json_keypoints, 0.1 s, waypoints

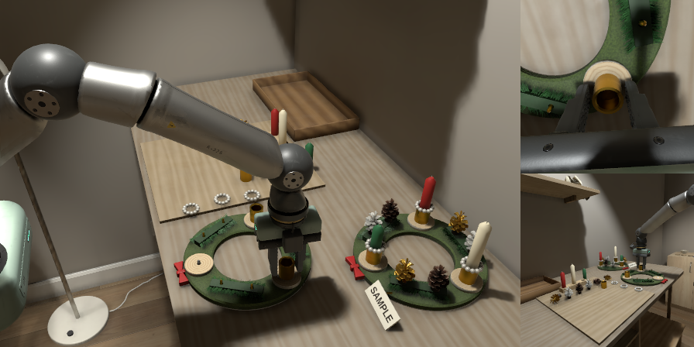R 624 -207 935, 0 0 -100, 99 -13 0, 37. Camera 387 -767 1572, 26 78 -57, 94 -33 -1
{"arm": {"points": [624.1, -206.6, 1055.1, 595.7, -202.9, 935.1, 652.5, -210.5, 935.1]}}

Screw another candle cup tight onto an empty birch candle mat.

{"arm": {"points": [624.2, -206.6, 1055.4, 595.4, -210.0, 935.4, 652.3, -202.9, 935.3]}}
